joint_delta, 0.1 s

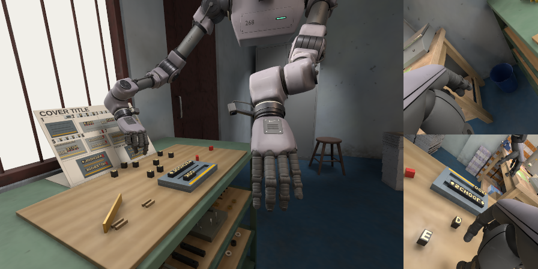R joints -3 44 76 84 -69 -86, 363 -478 88, 2 0 -100, 43 90 1, 16, tips 15 25 124, 22 69 126, 5 43 74, -11 40 66, -27 38 59. L joints 35 -18 41 152 42 -159, 621 -39 105, 0 0 -100, -100 0 0, 96, tips 15 12 123, 26 -105 124, 5 -106 125, -16 -106 122, -40 -102 103. Torso joints 678. Base. Camera 990 -59 292, -95 -25 -21, -24 97 -5

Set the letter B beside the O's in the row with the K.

R542500387517472412501t500500500i500500500m500500500r500500499l500500500 L500500500500501500500 B500500500
